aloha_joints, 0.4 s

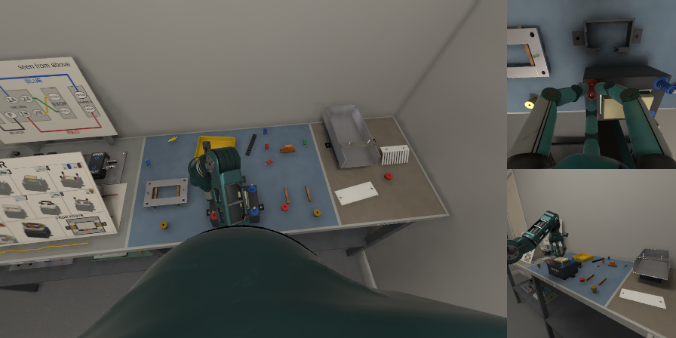R joints -2 9 117 30 -95 137, 451 67 964, 5 -1 -100, -57 -82 -2, 11, tips 0 -14 152, 13 7 152, -12 7 152. Torso joints 768. Base. Camera 97 -11 1648, 51 -8 -86, -16 -99 0
[-0.037, 0.149, 2.039, 0.530, -1.661, 2.396, 0.08, 0.000, -0.014, 0.152, 0.013, 0.007, 0.152, -0.012, 0.007, 0.152, 0.768, 0.000, 0.000, 0.000]

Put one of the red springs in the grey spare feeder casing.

[-0.037, 0.136, 2.027, 0.529, -1.639, 2.383, 0.10, 0.000, -0.016, 0.152, 0.014, 0.008, 0.152, -0.013, 0.007, 0.152, 0.768, 0.000, 0.000, 0.000]
